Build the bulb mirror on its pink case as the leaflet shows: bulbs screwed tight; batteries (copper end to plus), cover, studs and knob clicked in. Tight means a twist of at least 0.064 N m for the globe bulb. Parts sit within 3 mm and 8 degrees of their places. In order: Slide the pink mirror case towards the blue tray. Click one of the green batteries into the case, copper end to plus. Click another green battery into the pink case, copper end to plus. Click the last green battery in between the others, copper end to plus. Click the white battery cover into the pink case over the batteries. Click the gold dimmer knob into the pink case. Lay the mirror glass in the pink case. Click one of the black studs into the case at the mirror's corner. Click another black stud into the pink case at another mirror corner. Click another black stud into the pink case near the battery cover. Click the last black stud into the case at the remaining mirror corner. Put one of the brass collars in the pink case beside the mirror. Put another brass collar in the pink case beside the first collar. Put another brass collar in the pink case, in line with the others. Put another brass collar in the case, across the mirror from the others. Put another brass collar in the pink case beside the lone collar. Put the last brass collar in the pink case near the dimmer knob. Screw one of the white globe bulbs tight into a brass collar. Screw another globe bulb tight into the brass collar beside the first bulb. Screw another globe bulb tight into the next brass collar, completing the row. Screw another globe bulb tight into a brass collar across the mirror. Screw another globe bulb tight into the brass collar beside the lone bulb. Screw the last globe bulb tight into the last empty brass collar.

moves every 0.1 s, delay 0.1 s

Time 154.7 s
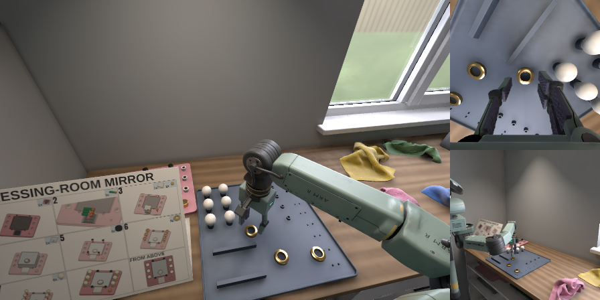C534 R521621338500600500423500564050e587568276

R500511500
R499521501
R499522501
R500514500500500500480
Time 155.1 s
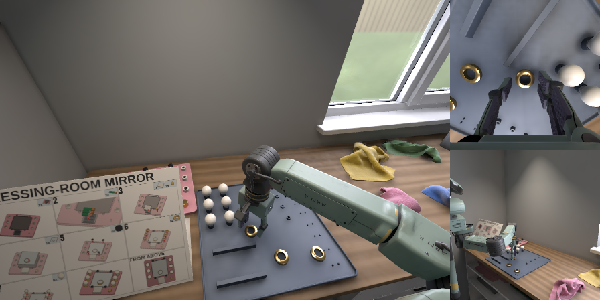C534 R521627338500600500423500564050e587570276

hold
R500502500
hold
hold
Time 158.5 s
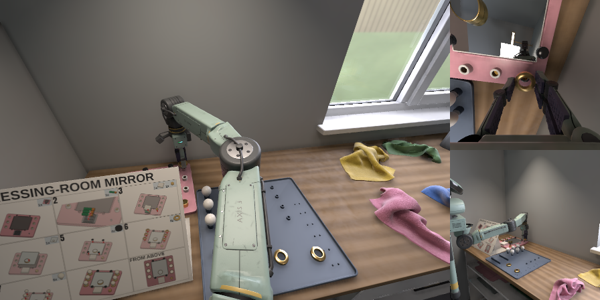C534 R454619411500600500462500593038e509564339

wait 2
R500507500
R500514500
R500517500
R501513501
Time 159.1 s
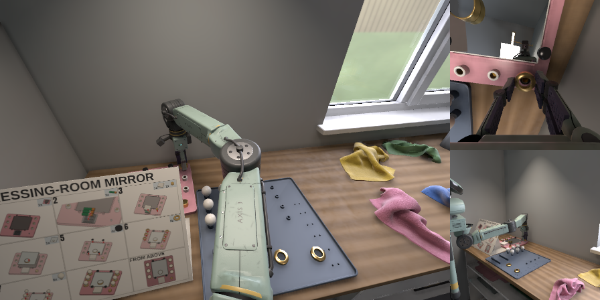C534 R454623410500600500462500593038e510566340

R501510500
R500508500
R500505500
hold
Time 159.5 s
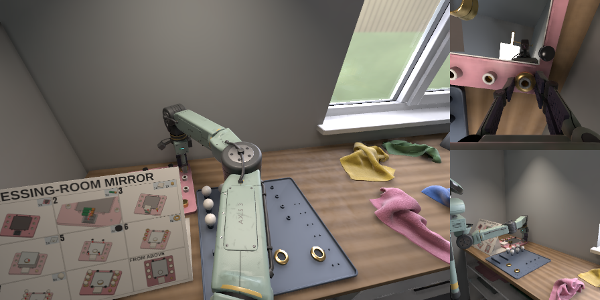C534 R454626411500600500462500593038e510568340

hold
R500501500500500500510
R500501500500500500509
hold
hold
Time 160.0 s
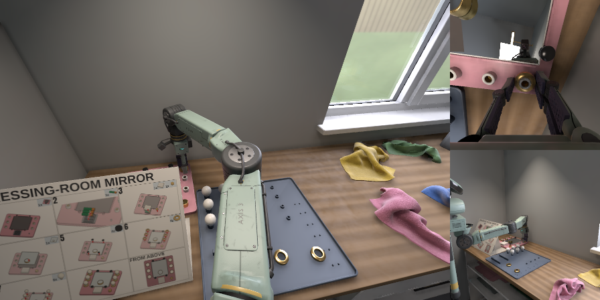C534 R454626411500600500462500593043e510568340

hold
hold
R501486498
R506472494500501500500
R518464480500502500500
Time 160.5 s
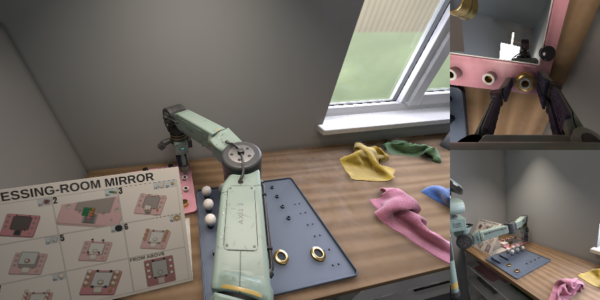C534 R454625410500600500462500593047e511567340

R531469467500502500503
R541480457499502500500
R546490452499502500500
R547497449499502500500
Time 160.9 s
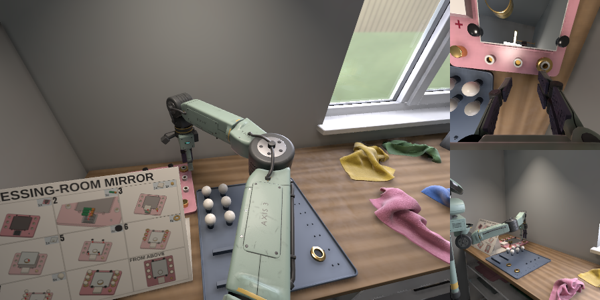C534 R468612396500600501465499594050e536558331

R546499450499502500500
R546500450498502500500
R547501449498502500500
R547500449498502500500
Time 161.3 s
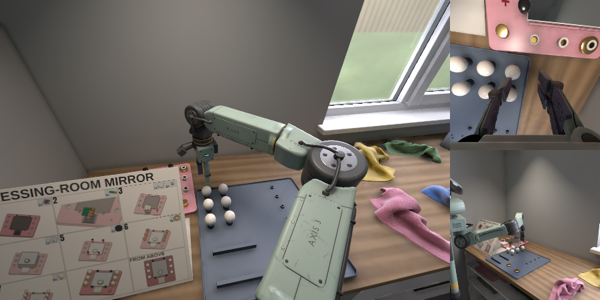C534 R484612378500600501467499594050e554556320

R547500450498502500500
R546500450498502500500
R547501450499502500500
R547501449499502500500
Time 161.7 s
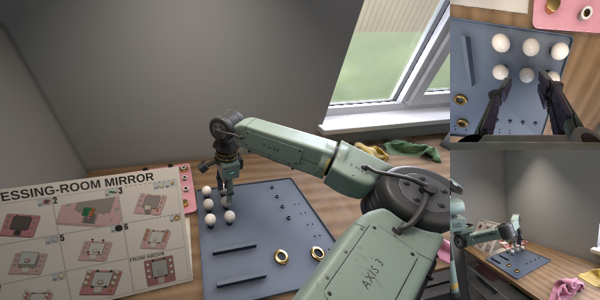C534 R506612355500600501470499595050e577556292

R547501449499502500500
R546501451498502500500
R546503451
R542509455499502500500
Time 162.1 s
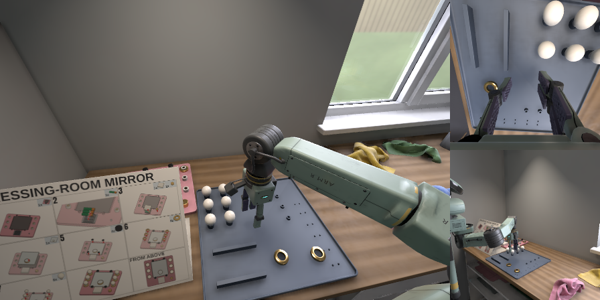C534 R523612336500600501473499596050e586558271

R537515460
R527523471
R516525483
R507518493
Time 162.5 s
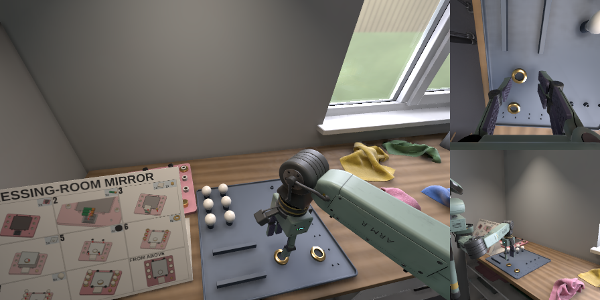C534 R539619319499600501474499597050e590568244

R502507498
hold
hold
hold
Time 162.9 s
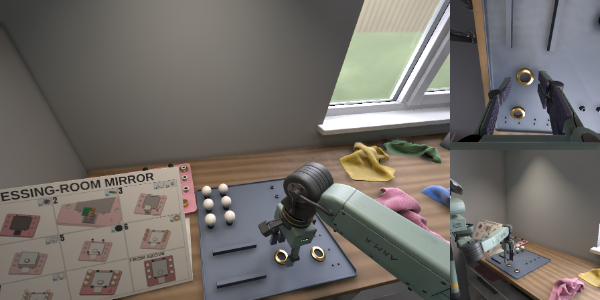C534 R540622318500600500474500597050e590569243

hold
hold
R501500500
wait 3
R500510501
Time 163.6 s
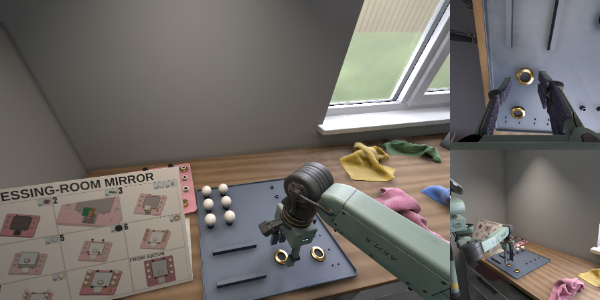C534 R540622318500600500474500597050e590569243

R501518501
R501519500
R500512500500501500480
hold
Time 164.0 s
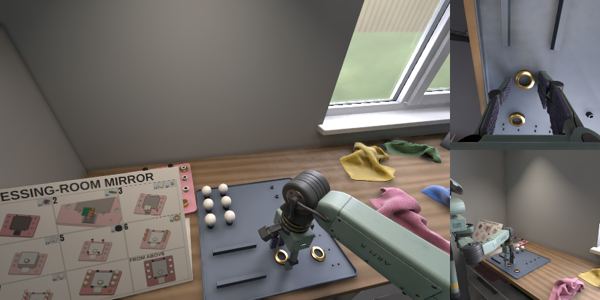C534 R541629319500600500475500597050e590572243

R500502500
hold
hold
hold
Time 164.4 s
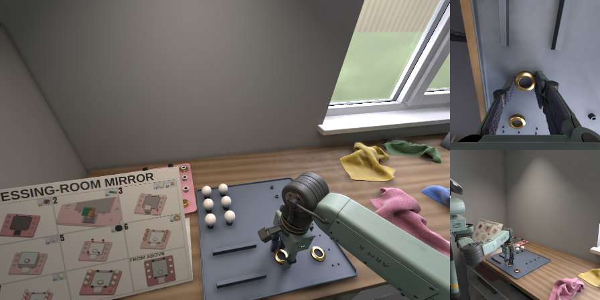C534 R541629319500600500475500597038e590572243

hold
hold
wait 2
R499484501
R495469504
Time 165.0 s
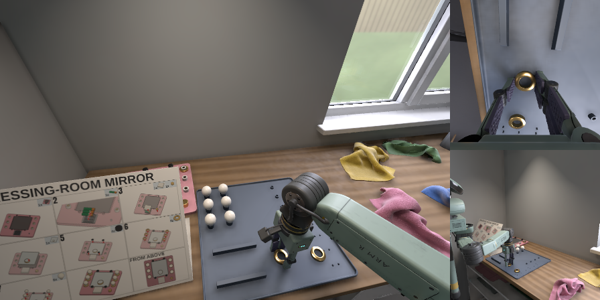C534 R540627319500600500475500597038e590571243

R485458514
R472457526
R460467538
R453482544
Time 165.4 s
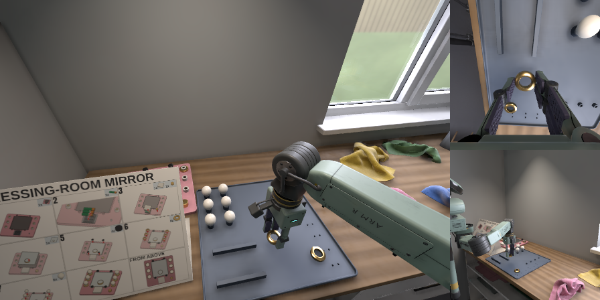C534 R532612326500600500475500597038e589563253

R450494547
R448498549
R449500548
R449500548
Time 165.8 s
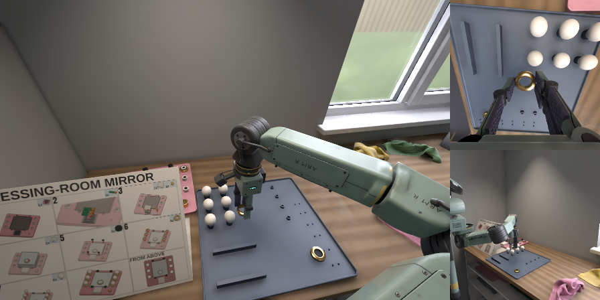C534 R512609345500600499475501597038e581555283

R449501548
R448501549
R448501549
R449500548
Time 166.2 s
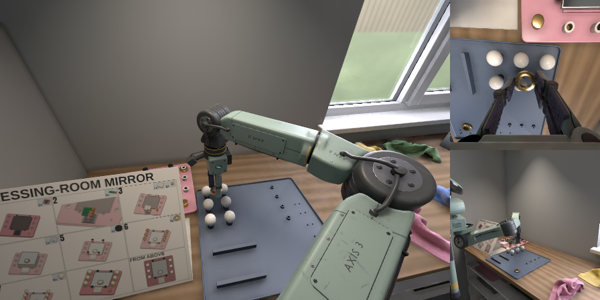C534 R491609365500600499475501597038e565553308

R449501548
R449504548
R453509544
R458515540
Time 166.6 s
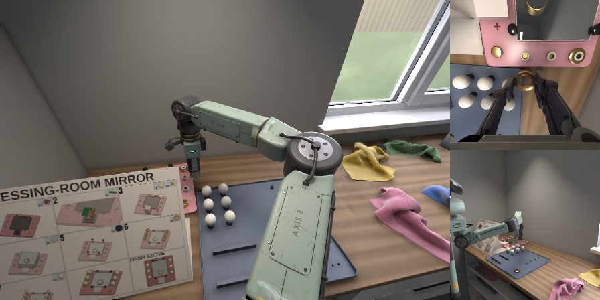C534 R470610384500600498475502597038e543554326

R470524530
R482528518
R493520509
hold
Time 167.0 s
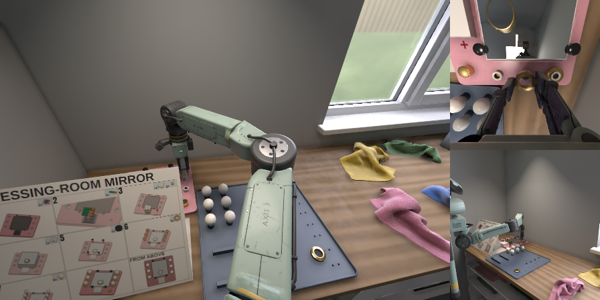C534 R458619395500600499475501597038e526560335

hold
hold
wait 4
R500506499
R500511499
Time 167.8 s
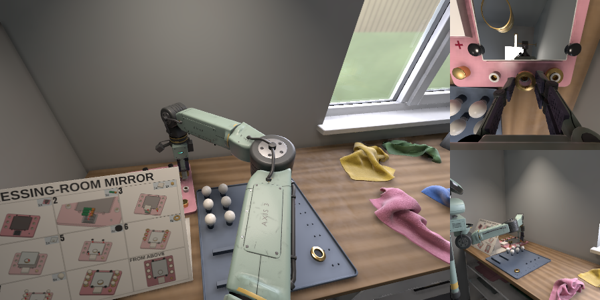C534 R458620395500600500475500597038e526561335

R500514500
R500512500
R500510500
R500507500
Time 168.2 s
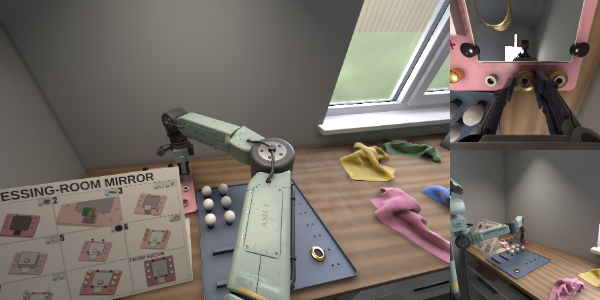C534 R458625395500600500475500597038e527563336

hold
hold
R500501500
hold
R500501500500500500510
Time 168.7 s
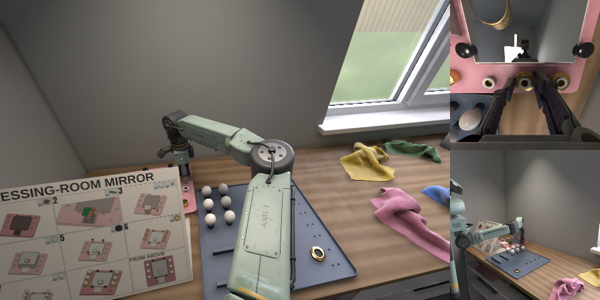C534 R458626395500600500475500597038e527564336

R500501500500500500509
hold
hold
hold
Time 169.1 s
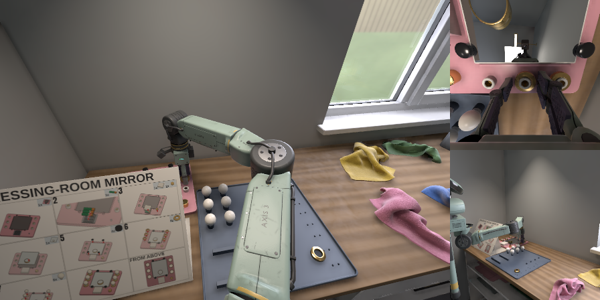C534 R458627395500600500475500597047e527564336

hold
R502487498
R506473496
R520465487
R534469477500500500503
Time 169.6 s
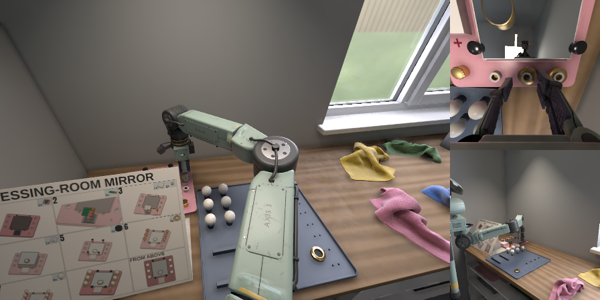C534 R460619394500600500475500597047e528561335

R546479469
R550489465
R553496463
R553499463
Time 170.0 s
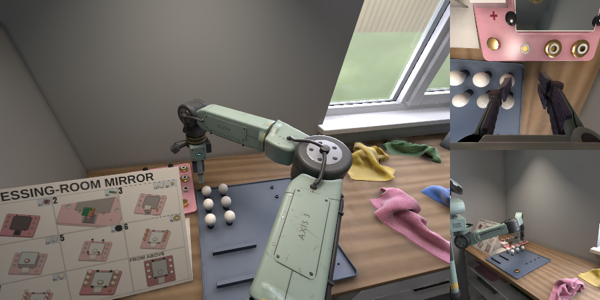C534 R482612379500600501475499597050e551554321

R555500462
R554500463
R554501463
R554501463
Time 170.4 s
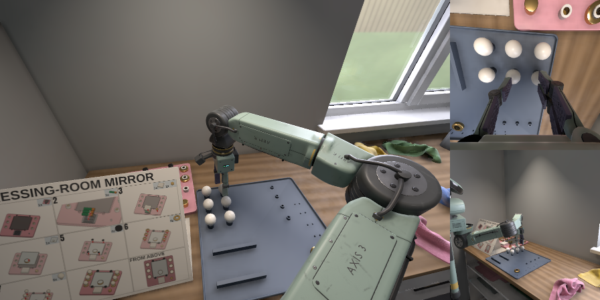C534 R501611366500600501475499597050e566554307

R553501464
R554500463
R553500463
R553501463
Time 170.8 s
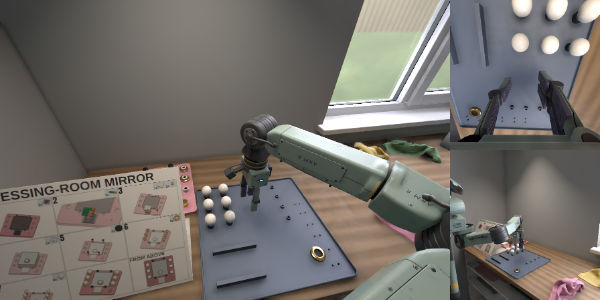C534 R526611349500600501475499597050e583557278

R553501463
R554501463
R554502463
R552504465
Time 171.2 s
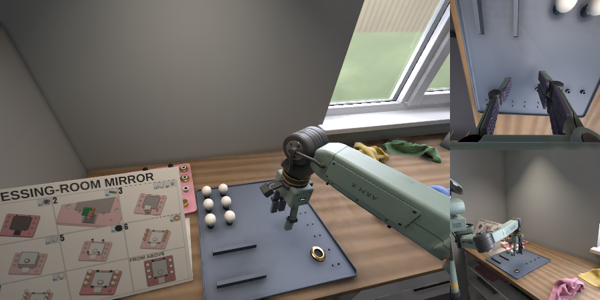C534 R546612335499600501475499597050e588560259

R548509468
R541515472
R528522480
R517525488
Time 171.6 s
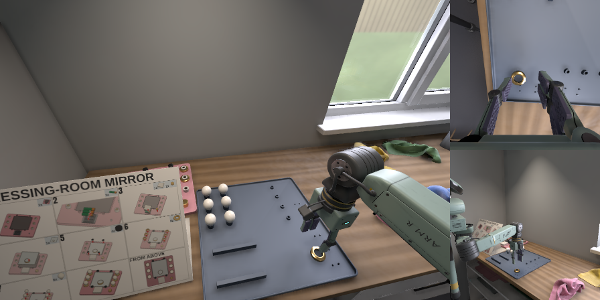C534 R565618322499600500475499597050e589568235

R508518495
hold
hold
R500500500
hold
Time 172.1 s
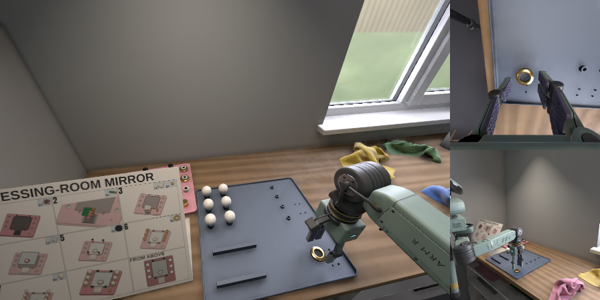C534 R567622321500600500475500597050e589570233

hold
R500510500
R500518500
R501518500
R500512500500500500480
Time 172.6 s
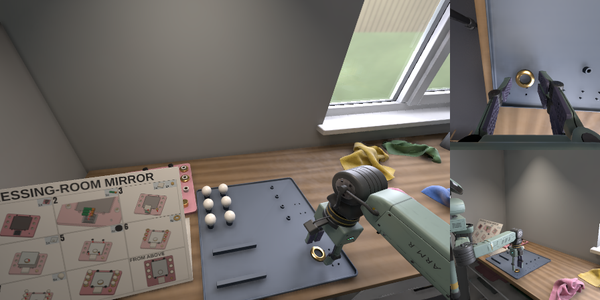C534 R567626321500600500475500597050e589572233

R500506500
hold
hold
hold
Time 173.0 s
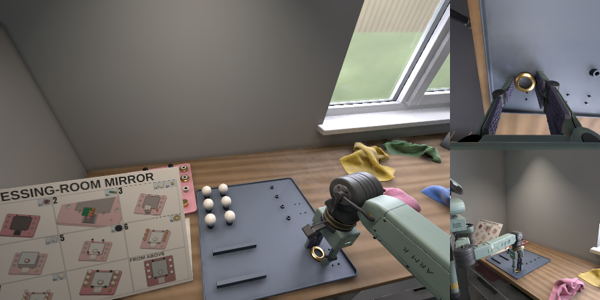C534 R567629321500600500475500597039e589574233

hold
hold
hold
R499485500500500500490
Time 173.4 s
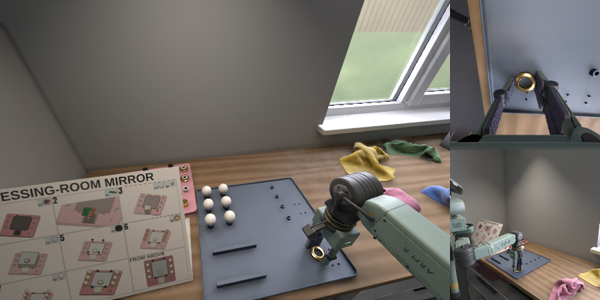C534 R567629321500600500475500597038e589574233

R496470502
R484458509
R470459517
R456467526
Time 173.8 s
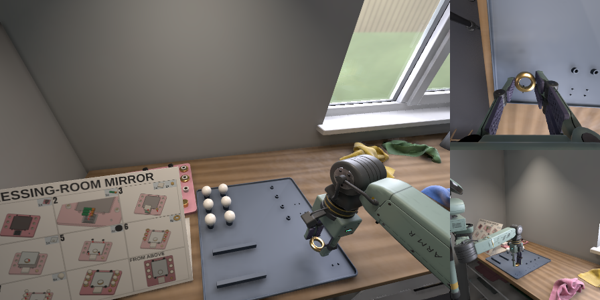C534 R561615324500600500475500597038e589565239

R447480531
R443492532
R442498532
R442500532
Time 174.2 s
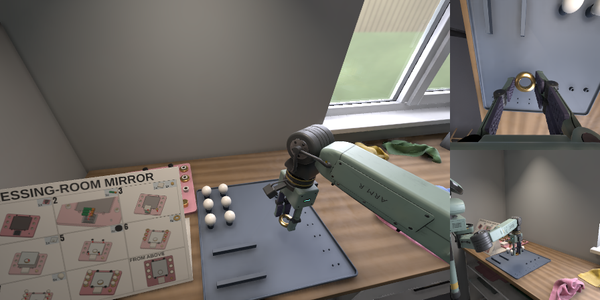C534 R538609337500600499475501597038e587557262

R441500533
R441501534
R440501534
R442500533
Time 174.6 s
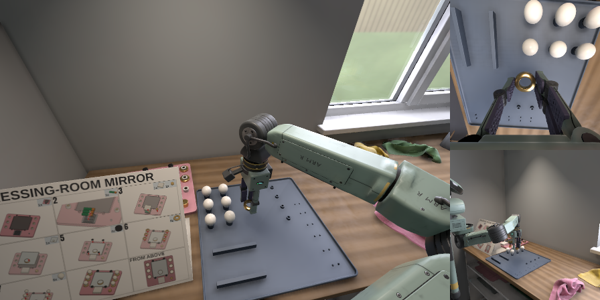C534 R514609350500600499475501597038e578553288

R441500533
R442500533
R442501533
R442502533
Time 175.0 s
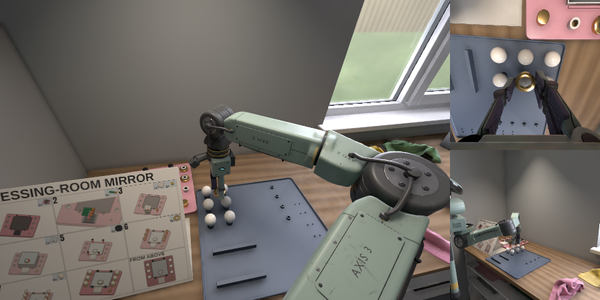C534 R493609362500600499475501597038e566551305

R442504533501499500500
R448509530
R455515526
R468523519
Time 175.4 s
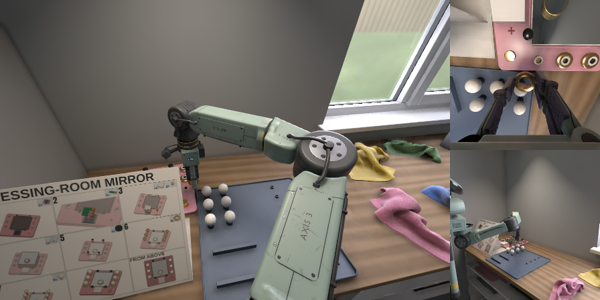C534 R469612375501600499474501597038e546552323

R481526512
R492519506
hold
hold
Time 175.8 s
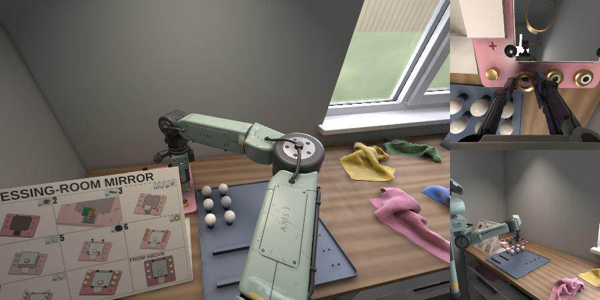C534 R462620379500600500474500597038e537556330

hold
hold
R501506500
R501511500
R501514500
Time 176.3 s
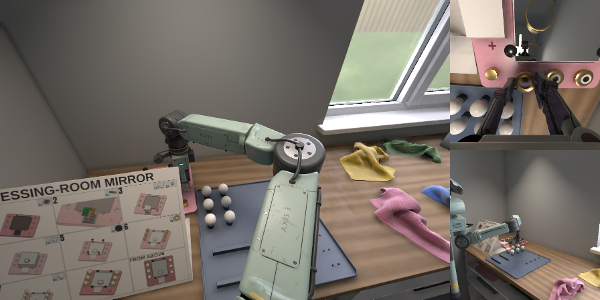C534 R462620379500600500474500597038e538557330

R500512500
R500510500
R500507500
R500504500
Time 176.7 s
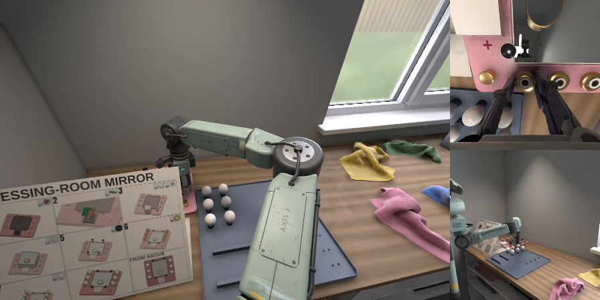C534 R462625379500600500474500597038e538559330

hold
hold
R500501500500500500510
R500501500500500500509
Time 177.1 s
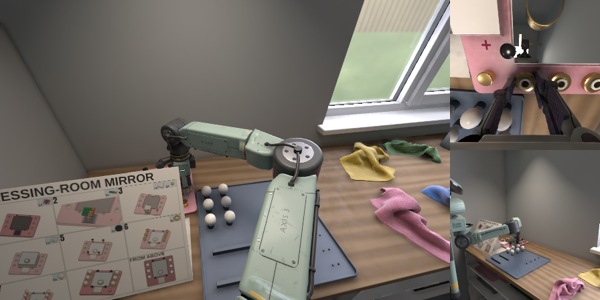C534 R462626379500600500474500597039e538560330

hold
hold
hold
hold
R500486500
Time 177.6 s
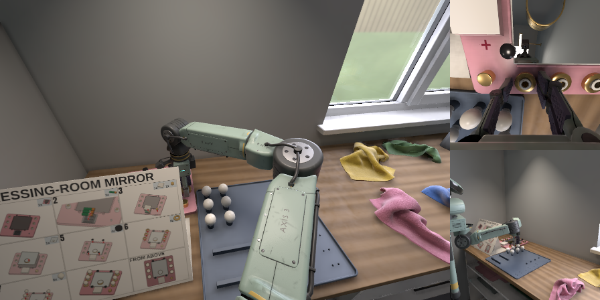C534 R462627379500600500474500597047e538560330

R501470500
R503454500
R509447500
R528457500
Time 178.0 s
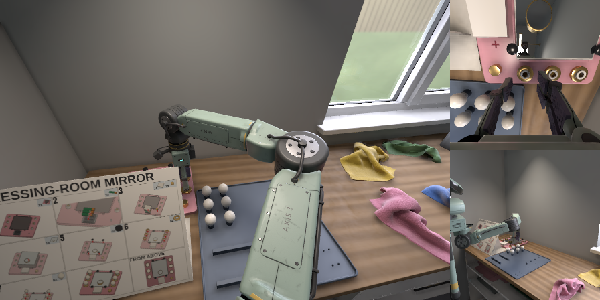C534 R463613379500600500474500597047e538555329

R546471499
R550488499
R540497499
R523501499
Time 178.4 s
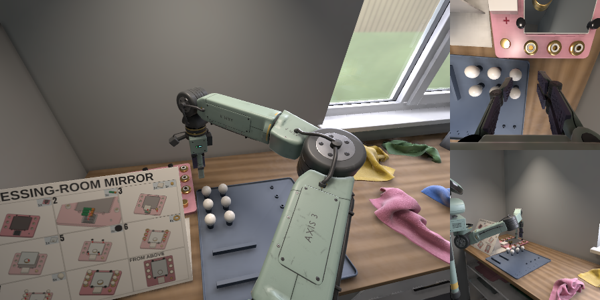C534 R480602379500600500474500597047e547549322

hold
hold
hold
hold
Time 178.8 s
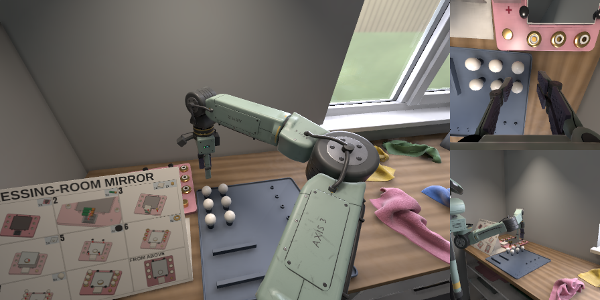C534 R484603379500600500474500597047e551550319

B501499501
B507494508
B518485522
B530476536
R501502502 B538470545
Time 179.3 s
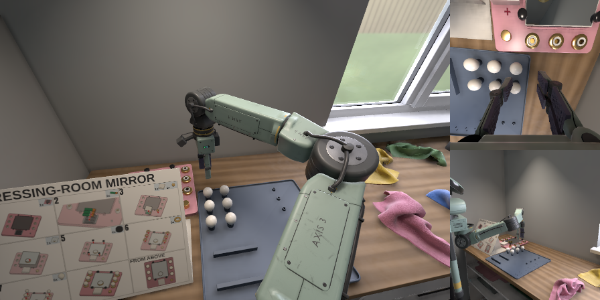C534 R484602379500600500474500597047e551550323

B539470545
B535473541
B525481530
B512491515
